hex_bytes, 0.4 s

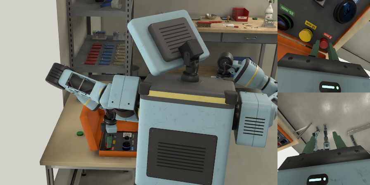R 414 755 1572, 0 100 0, 98 0 -19, 58. L -131 998 1555, -9 100 -3, 29 0 -96, 28. Base. Camera 1052, 1 41 91, 100 -3 0

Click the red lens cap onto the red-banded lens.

80080080080080080078D80680082D800800800D19800800800
